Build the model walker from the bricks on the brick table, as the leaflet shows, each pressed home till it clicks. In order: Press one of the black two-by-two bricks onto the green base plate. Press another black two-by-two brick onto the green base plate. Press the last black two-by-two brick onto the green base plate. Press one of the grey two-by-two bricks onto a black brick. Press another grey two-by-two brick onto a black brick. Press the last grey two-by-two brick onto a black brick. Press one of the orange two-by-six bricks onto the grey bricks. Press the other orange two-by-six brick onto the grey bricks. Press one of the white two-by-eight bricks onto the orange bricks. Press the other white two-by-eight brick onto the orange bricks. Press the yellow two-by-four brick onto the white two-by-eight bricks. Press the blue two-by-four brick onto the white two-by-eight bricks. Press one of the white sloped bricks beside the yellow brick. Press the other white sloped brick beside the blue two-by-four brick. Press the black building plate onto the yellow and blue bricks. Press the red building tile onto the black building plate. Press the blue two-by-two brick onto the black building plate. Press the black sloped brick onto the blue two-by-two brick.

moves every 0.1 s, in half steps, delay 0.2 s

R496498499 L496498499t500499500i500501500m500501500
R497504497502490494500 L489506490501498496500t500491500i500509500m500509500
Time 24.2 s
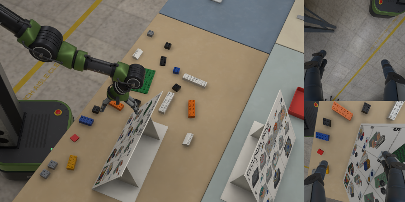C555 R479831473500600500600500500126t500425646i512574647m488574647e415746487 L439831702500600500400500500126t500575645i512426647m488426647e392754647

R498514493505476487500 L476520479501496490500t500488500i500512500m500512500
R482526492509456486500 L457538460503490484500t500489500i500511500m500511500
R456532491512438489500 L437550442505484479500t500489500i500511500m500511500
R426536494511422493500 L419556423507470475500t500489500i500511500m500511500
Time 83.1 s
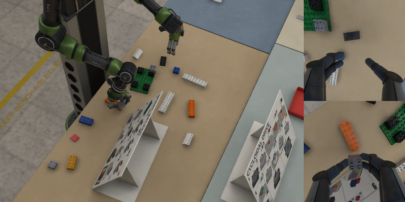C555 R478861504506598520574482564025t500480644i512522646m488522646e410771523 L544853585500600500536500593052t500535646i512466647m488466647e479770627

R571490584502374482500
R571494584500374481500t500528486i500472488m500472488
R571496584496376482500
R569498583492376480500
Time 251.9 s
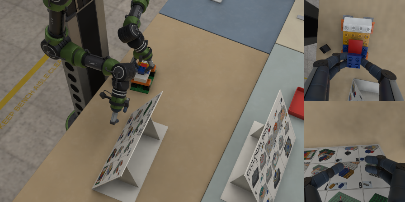C555 R478841471500600500535500593044t500469629i512530630m488530630e411792531 L502850546496600502596505471024t500520644i512478646m488478646e506792634

L499510502
L499504502
hold
L499504502
hold
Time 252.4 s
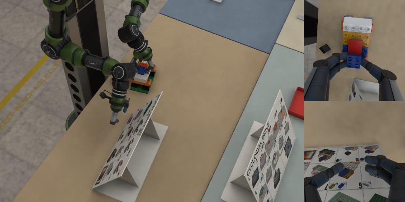C555 R478841471500600500535500593044t500469629i512530630m488530630e411792531 L502850546496600501596505471024t500520644i512478647m488478646e506792634

hold
L500502500t500477490i500521493m500520493
L500500500t500492497i500507498m500507498
Lt500501500i500499500m500499500
L500494500t500502500i500498500m500498500
L499476502t500503500i500497500m500497500
L496454501500498500500t500504500i500497500m500497500
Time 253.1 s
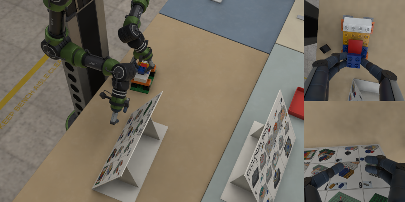C555 R479841471500600500535500593044t500469629i512530630m488530630e411792531 L502850546496600502596505471028t500522644i512476647m488476646e506792634

L480440502493478502500t500511501i500490500m500490500
L462438506485454507500i500492500m500492500
L438452508477430517500t500508501
L422472511476416528500
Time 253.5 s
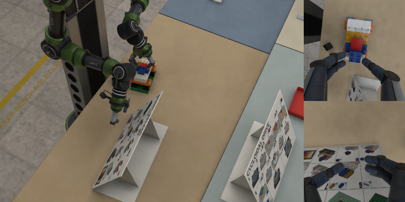C555 R479841471500600500535500593044t500469629i512530630m488530630e411792531 L501843546495600500597505476042t500529645i512470647m488470647e506792634

L418500512479410537500
L422524511483408543500t500501500
L431542510491404545500
L440550509498402544500
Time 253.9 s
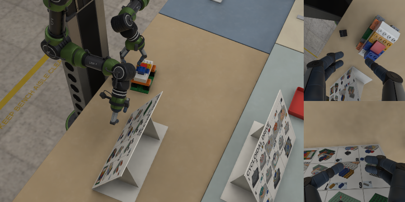C555 R479841471500600500535500593044t500469629i512530630m488530630e411792531 L489839547485597481596519520051t500534645i512466647m488466647e510791634

L445554506507400542500
L452554505514400541500
L454554503521400537500
L457552502528402535500
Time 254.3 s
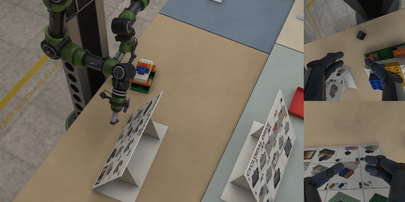C555 R479841471500600500535500593044t500469629i512530630m488530630e411792531 L479847548476592468566539564051t500535645i512466647m488466647e511791635

L459550503536404531500
L461548502543408528500
L466540499545416524500
L472532497544426519500
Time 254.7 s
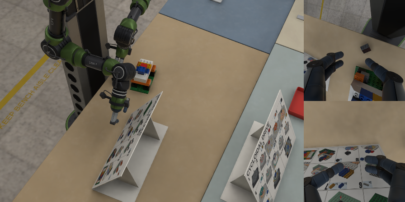C555 R479841471500600500535500593044t500469629i512530630m488530630e411792531 L472855548477592469514535593051t500535645i512466647m488466646e508792632

L479530499540442514500
L485532506535460510500
L492534510524478504500
L497532509514490503500
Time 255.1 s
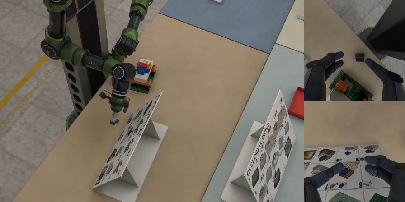C555 R479841471500600500535500593044t500469629i512530630m488530630e411792531 L467861548477596482472511595051t500535645i512466647m488466646e504794625

L500522506
hold
hold
hold
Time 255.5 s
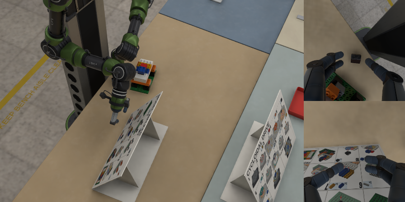C555 R479841471500600500535500593044t500469629i512530630m488530630e411792531 L467866550477597489466502594051t500535645i512466647m488466646e503795622

L502518507503502499500
L502536511504502499500
L502548511
L502550507503502499500
L501542503
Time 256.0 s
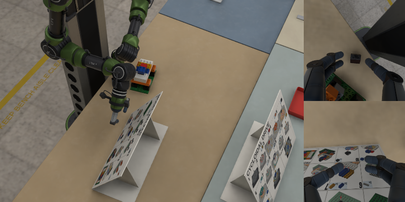C555 R479841471500600500535500593044t500469629i512530630m488530630e411792531 L467868550477597490466501594051t500535645i512466647m488466646e503795621

L501532503
L499518502
hold
hold
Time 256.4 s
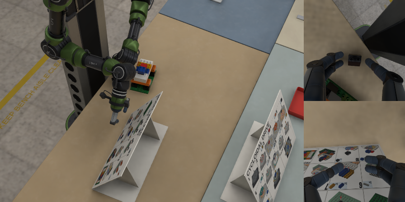C555 R479841471500600500535500593044t500469629i512530630m488530630e411792531 L467876551477597492467500594051t500535645i512466647m488466646e502795619

hold
L499502502t500496500i500505499m500504500
Lt500488500i500513499m500512500
Li500512500m500512500
Lt500488500i500512500m500512500
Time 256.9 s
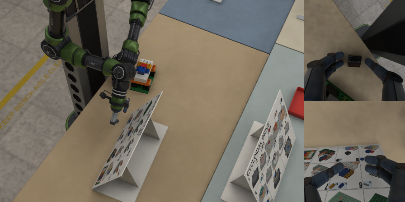C555 R479841471500600500535500593044t500469629i512530630m488530630e411792531 L467877551477597492467500594047t500533645i512469647m488468647e502795619

Lt500489500i500511500m500512500
L499498502t500495498i500504498m500504499
L499478502t500482492i500513494m500513495
L499456502498504499500t500471484i500522489m500522490
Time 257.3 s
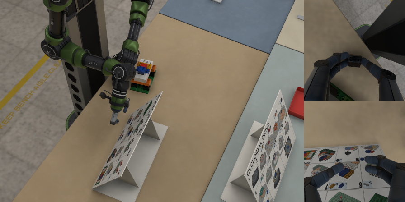C555 R479841471500600500535500593044t500469629i512530630m488530630e411792531 L467877551477597491467501594027t500523647i512479648m488478647e502795619

L506442500484522497500i500523490
L513442500470544494500t500479491i500519493m500518493
L522446499456570491500t500482493i500518494
L526450498451586487500m500518494
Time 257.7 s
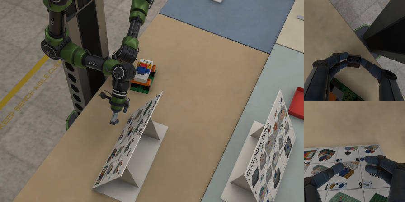C555 R479841471500600500535500593044t500469629i512530630m488530630e411792531 L468870551477597489473505596025t500520644i512478646m488478646e503795621

L530448498453596482500
L533446497457600479500t500478490i500521492m500520492
L535442495464604475500t500479491i500519493m500518493
L538440494471604473500t500476490i500522492m500521492
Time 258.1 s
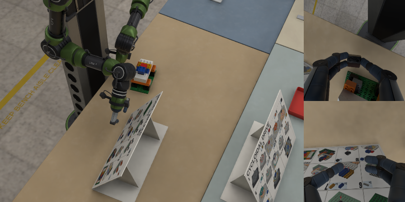C555 R479841471500600500535500593044t500469629i512530630m488530630e411792531 L472862550475594475520530593025t500521644i512478646m488478646e506793629

L542436495481606470500t500473487i500524490m500523490
L546434495488606466500t500472486i500525490m500525490
L551432492498606463500
L556430490507602462500
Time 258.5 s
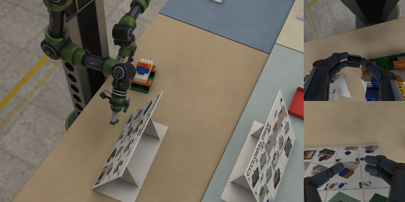C555 R479841471500600500535500593044t500469629i512530630m488530630e411792531 L479852549474593475571536560025t500520644i512478646m488478646e509792633

L565434489517596462500
L574440487528588461500
L576454488537576466500
L570466486542564470500
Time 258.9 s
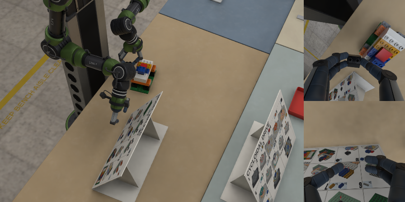C555 R479841471500600500535500593044t500469629i512530630m488530630e411792531 L488841548483598492598517511025t500520644i512478646m488478646e509792632

L559486489541548478500
L543504492535536485500
L527520496524522491500
L511526499t500475489i500524491m500523491
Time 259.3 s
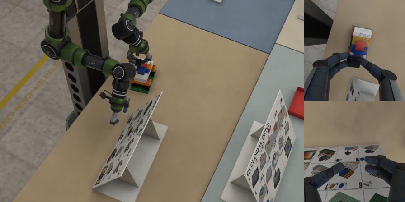C555 R479841471500600500535500593044t500469629i512530630m488530630e411792531 L500836547500598517598504478025t500520644i512478646m488478646e505794624

L502520501t500481492i500519493m500518493
Lt500482493
L499504502498500499500i500518494
hold
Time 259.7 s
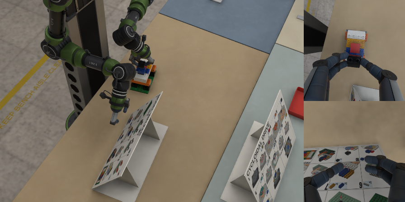C555 R479841471500600500535500593044t500469629i512530630m488530630e411792531 L502839547504597525596503472025t500521644i512478646m488478646e503795621

hold
hold
L500506500499498502500
L500514500499496502500
L500518500
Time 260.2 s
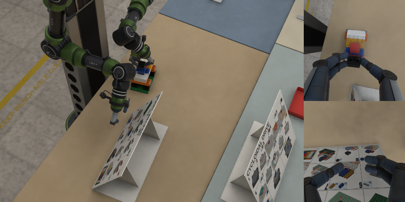C555 R479841471500600500535500593044t500469629i512530630m488530630e411792531 L502840547504597524596503472025t500521644i512478646m488478646e503795621

L500520500
L498516499
L499514502
L499512502
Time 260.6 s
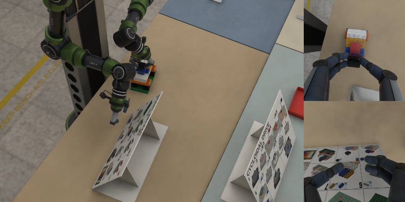C555 R479841471500600500535500593044t500469629i512530630m488530630e411792531 L502842547503597524596504473025t500521644i512478646m488478646e503795621

L499510502
L499512502
L499516502t500480492i500520493m500519493
L499520502t500477490i500522491m500521491
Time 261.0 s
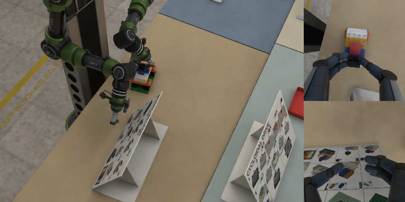C555 R479841471500600500535500593044t500469629i512530630m488530630e411792531 L502844547503597524596504473025t500521644i512478646m488478646e503795621

L499522502t500474488i500524490m500523490
L499520502t500472487i500525490m500524490
L499518502t500471486i500524491m500523492
L499510502
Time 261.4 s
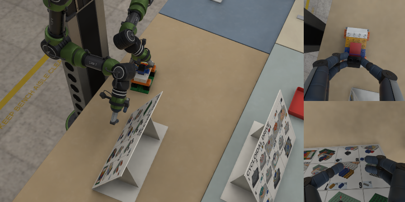C555 R478841471500600500535500593044t500469629i512530630m488530630e411792531 L502845547503597524596503473025t500521644i512479645m488479645e503795621

L499504502
L499502502
hold
hold
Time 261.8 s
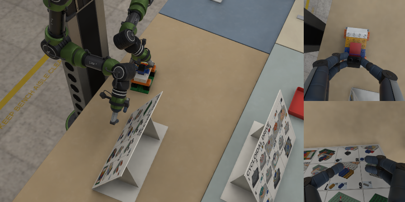C555 R479841471500600500535500593044t500469629i512530630m488530630e411792531 L502845547503597524596504473025t500520643i512479646m488478645e503795621

hold
L499502502t500485494i500513496m500512496
L499500502t500499500i500501500m500501500
L499498502t500501500i500499500m500499500
L499494502t500502500i500498500m500497500
L499476502t500503500i500497500m500497500
L503452497498498499500t500505500i500494500m500495500
L526436479488482498500t500506501
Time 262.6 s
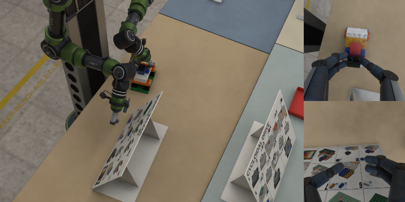C555 R479841471500600500536500593044t500469629i512530630m488530630e411792531 L502845547503597524596504473030t500523644i512476646m488476646e503795622

L555432458476464496500
L585434436466446495500t500503501m500498500
L604436424460438493500t500502501m500499501
L607442423461440491500m500499501
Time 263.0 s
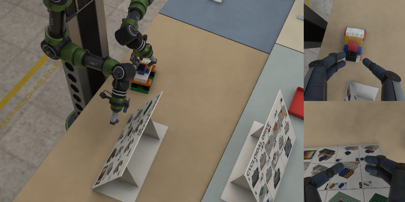C555 R479841471500600500535500593044t500469629i512530630m488530630e411792531 L506837544502598519598502481040t500529644i512471646m488472646e502795620

L603450428463446490500
L589460438469456491500
L573468447473464493500
L554476461481474493500
